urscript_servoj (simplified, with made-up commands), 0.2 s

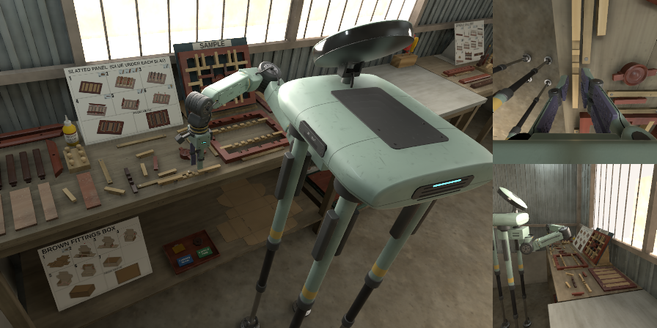R joints -1 109 -79 121 -68 89 24, 389 357 60, 0 0 -100, 99 17 0, 22. Torso joints 578. Base. Camera -547 612 861, 70 -34 -63, -35 -93 11
servoj([-0.0182, 1.8965, -1.3796, 2.1205, -1.1955, 1.5564, 0.4246])
rq_move(209)
set_torso([0.578])
set_base([0.000, 0.000, 0.0000])

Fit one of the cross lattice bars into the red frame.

servoj([-0.0180, 1.8863, -1.3997, 2.1285, -1.2145, 1.5428, 0.4261])
